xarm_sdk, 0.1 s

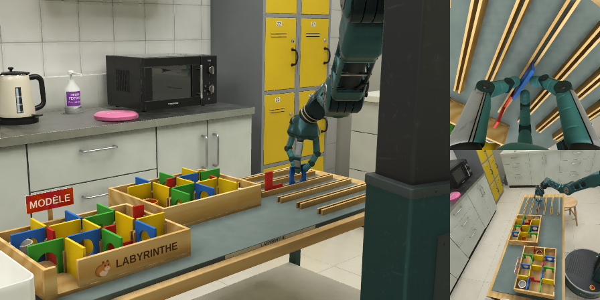R 643 -219 80, 12 3 -99, -95 -28 -12, 21, tips 0 -19 152, 16 9 152, -16 9 152. Base. Camera -803 724 486, 88 -42 -20, -43 -90 0
arm.set_servo_cartesian([642.8, -218.9, 79.7, -173.1, -0.2, -73.7])
arm.set_gripper_position(122)
arm.move_thumb(0.0, -18.9, 152.2)
arm.move_index(16.4, 9.5, 152.3)
arm.move_middle(-16.4, 9.5, 152.4)
base.move(0.0, 0.0, 0.0)

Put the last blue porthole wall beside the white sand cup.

arm.set_servo_cartesian([642.9, -218.7, 78.6, -173.0, -0.3, -73.7])
arm.set_gripper_position(79)
arm.move_thumb(0.0, -14.9, 152.2)
arm.move_index(12.4, 7.5, 152.3)
arm.move_middle(-12.4, 7.5, 152.4)
